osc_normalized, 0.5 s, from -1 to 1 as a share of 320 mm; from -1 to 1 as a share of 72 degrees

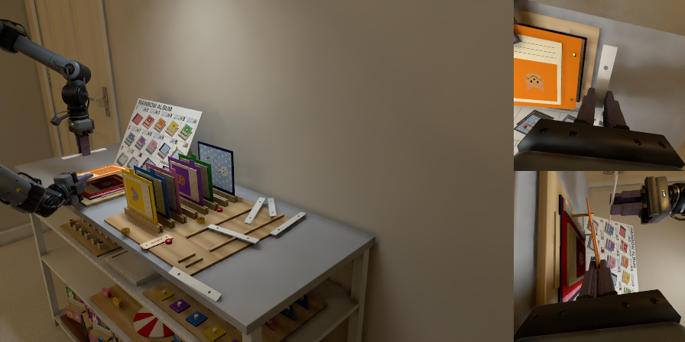R 348 -7 69, 88 48 -1, -5 12 99, 6. L 416 157 114, 0 0 -100, 1 100 0, 19. Base. Camera -184 -1316 555, 67 66 -34, 70 -72 -1

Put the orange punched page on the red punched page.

[0.002, 0.001, 0.000, 0.018, -0.007, 0.004, 0.99, 0.000, 0.000, 0.000, 0.000, 0.000, 0.000, 0.70, 0.000, 0.000, 0.000]
